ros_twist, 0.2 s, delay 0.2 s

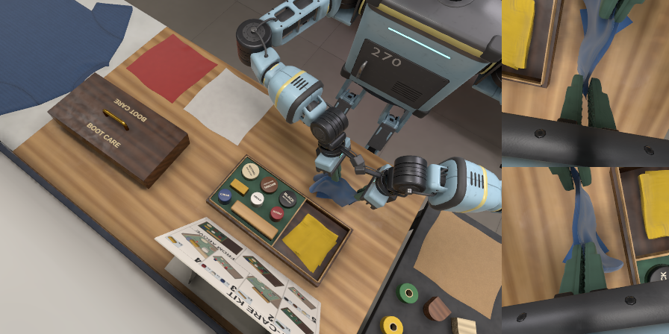R 455 14 128, 3 43 -90, 100 -5 1, 3. L 466 100 130, -1 -19 -98, -100 3 0, 8. Base. Camera 926 -31 969, -37 -19 -91, -56 82 6

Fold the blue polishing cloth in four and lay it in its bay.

right_twist: {linear: {x: -0.079, y: 0.062, z: -0.067}, angular: {x: 0.01, y: -0.31, z: 0.00}}
right_gripper: {position: 0.005}
left_twist: {linear: {x: -0.082, y: 0.059, z: -0.068}, angular: {x: -0.03, y: -0.32, z: 0.00}}
left_gripper: {position: 0.004}
cmd_vel: {linear: {x: 0.000, y: 0.000}, angular: {z: 0.00}}
